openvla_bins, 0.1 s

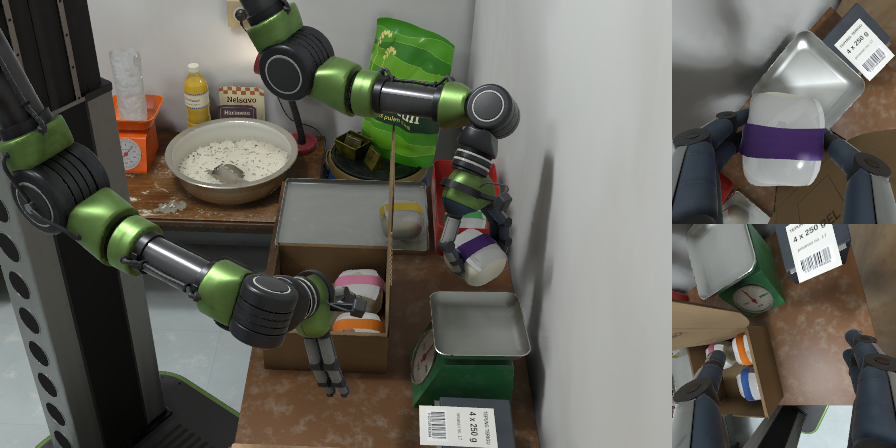R 14 177 1291, 41 56 72, -20 83 -53, 126, tips 0 -75 146, 12 74 147, -12 74 147. L 228 53 1399, 19 90 39, -82 36 -43, 60, tips 0 37 145, 12 -40 147, -12 -39 147. Base. Camera 1098, 0 -80 -60

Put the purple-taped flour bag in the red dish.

128 128 128 128 128 128 255 128 128 128 128 128 128 128 128 128 130 117 144 129 122 120 90 128 127 127 128 128 128 128 128 128 128 128 128
